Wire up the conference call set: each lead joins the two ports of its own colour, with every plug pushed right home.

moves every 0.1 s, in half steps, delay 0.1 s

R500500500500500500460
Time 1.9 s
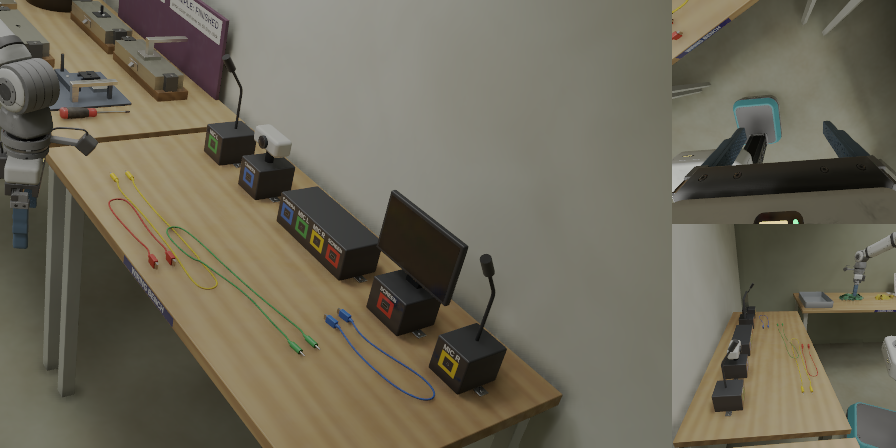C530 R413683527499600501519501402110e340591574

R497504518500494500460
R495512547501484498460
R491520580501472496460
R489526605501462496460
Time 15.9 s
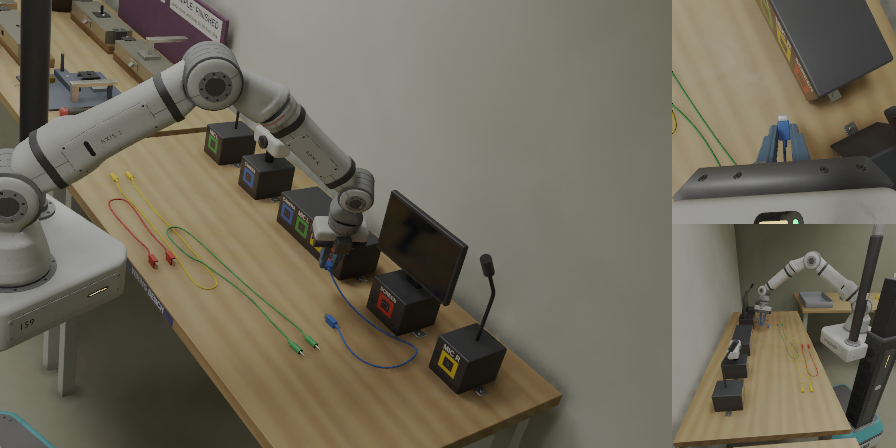C530 R543738623495596529599500516016e471627586

R450500560500568500500
R450502560500568500500
R449500562502568501500
R450500560502568501500
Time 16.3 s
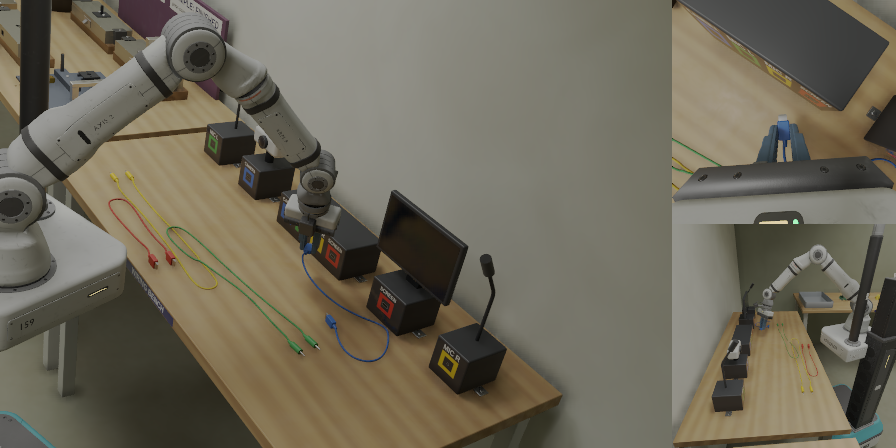C530 R532738636510596528594499467016e462619593

R453500557502566501500
R460500549502556501500
R469500537502544501500
R479500522501530503500
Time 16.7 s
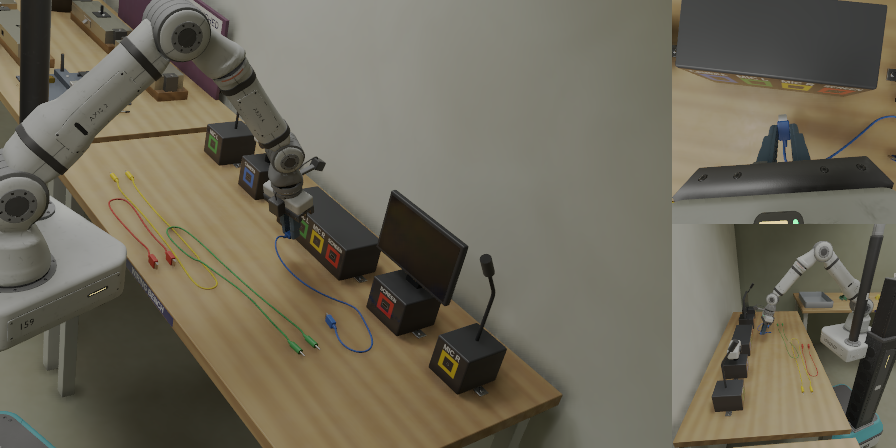C530 R522738648522595521570500429016e453616601

R487500512501518503500
R495500507
R499500502500502500500
hold
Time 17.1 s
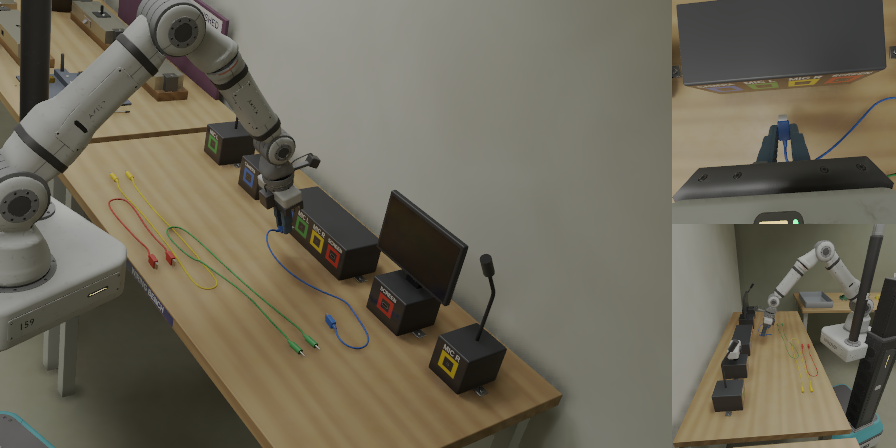C530 R519738651524595518559501419016e451615603

hold
hold
R487502523
R474506546
R464508563
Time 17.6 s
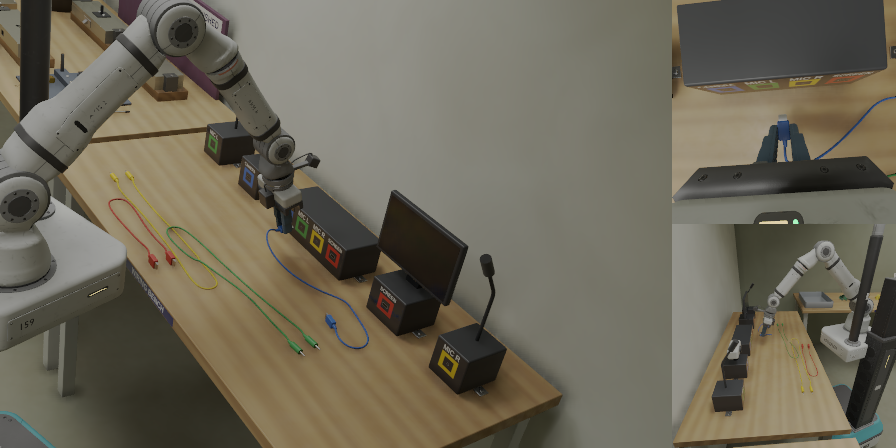C530 R518738653524595518558501419016e451616604

R462510567501500498500
R474516565
R490520560
R504522551
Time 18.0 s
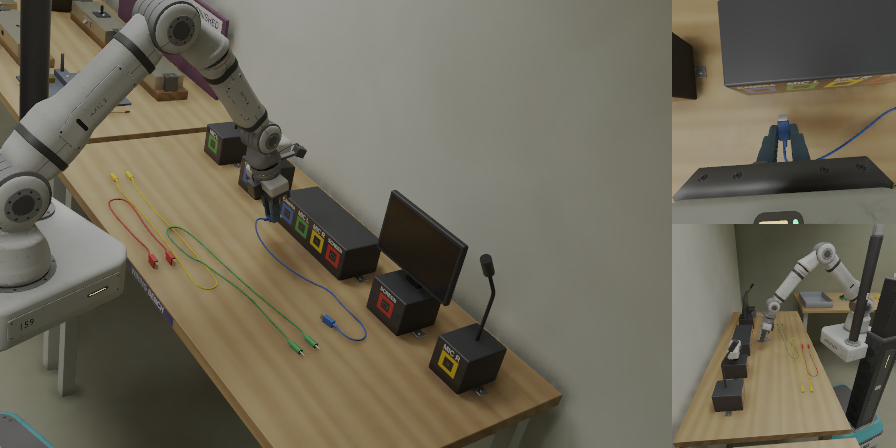C530 R512741666525595518558500419016e448618612

R510520542
R511510528
R511502515
R507500505
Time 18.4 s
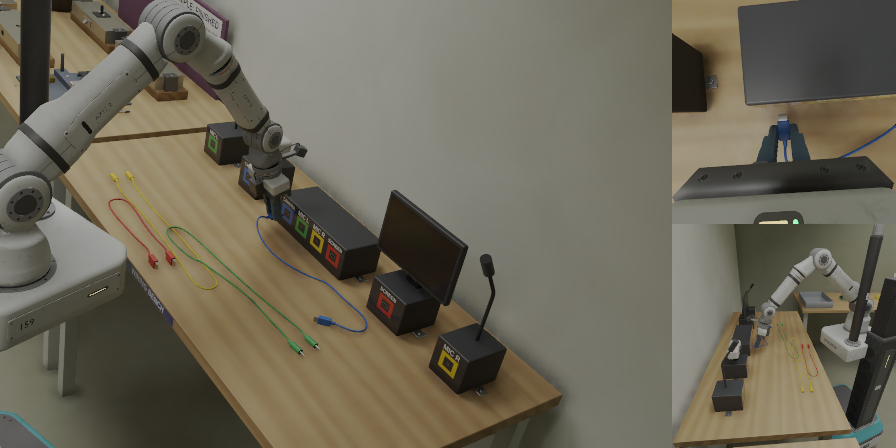C530 R513745675525595518558500419016e450624618

R504500501
hold
hold
hold
R505498504500498500500
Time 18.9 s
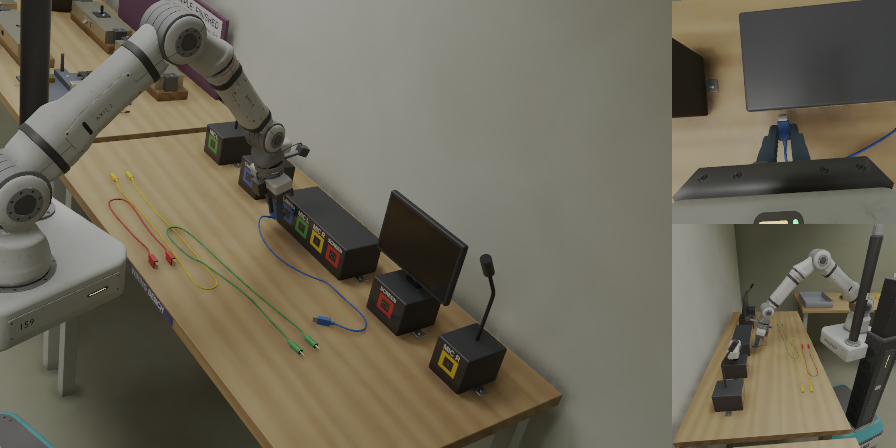C530 R514745676525595518559500419016e450625618

R510498508
R512500509
R512500509
R514498509
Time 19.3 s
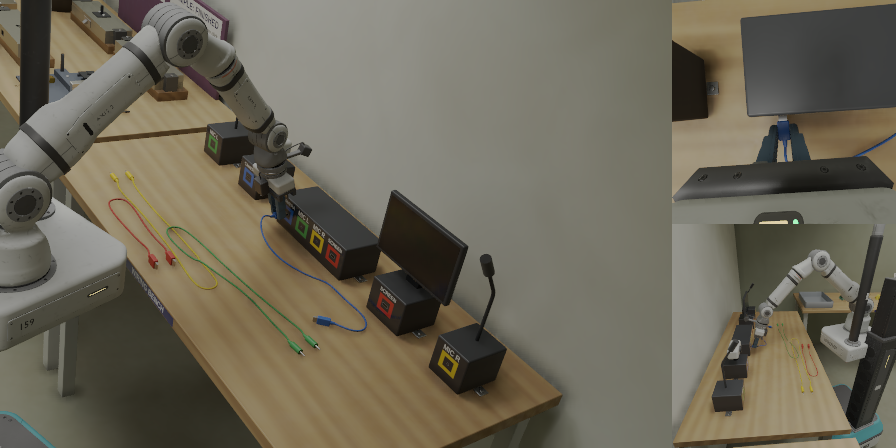C530 R516745677524595518559500419016e451626619

R517498513
R518498515
R520500516
hold
